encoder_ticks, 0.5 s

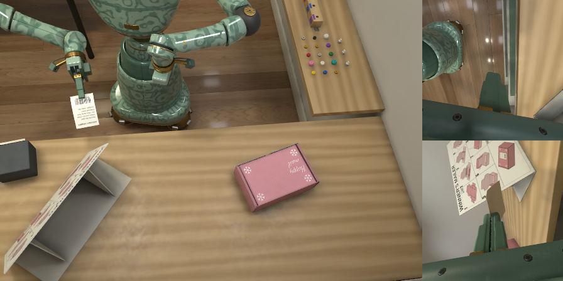R joints 91 38 -123 123 -1 -84 49, 526 -94 160, 92 33 -18, -17 -7 -98, 0. L joints 95 43 -86 107 127 -114 5, 468 188 187, -1 0 -100, 99 -11 -1, 0. Torso joints 328. Base. Camera 1149 341 1243, -42 2 -91, -9 99 7
3079,2483,644,3453,2036,1092,2607,0,3131,2534,1073,3260,3497,749,2107,0,328,0,0,2048

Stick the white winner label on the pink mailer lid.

3080,2487,643,3455,2032,1093,2608,0,3133,2532,1072,3260,3498,748,2110,0,328,-22,80,2048
